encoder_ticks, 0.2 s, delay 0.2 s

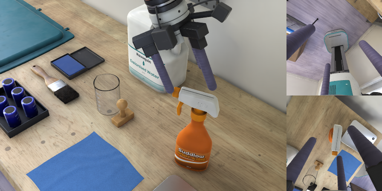R joints 126 17 -58 54 38 -83 26, 554 -789 252, -17 -38 -91, -77 -52 36, 86. L joints 147 6 54 93 -6 -87 84, 511 -64 285, 0 0 -100, 0 -100 0, 116. Torso joints 756. Camera 57 -697 664, 74 1 -68, 1 -100 0
3482,2247,1391,2657,2482,1109,2349,86,3719,2116,2667,3102,1983,1055,2999,116,756

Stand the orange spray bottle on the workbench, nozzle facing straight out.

3461,2261,1405,2695,2459,1204,2274,86,3719,2116,2667,3101,1983,1055,2999,116,756
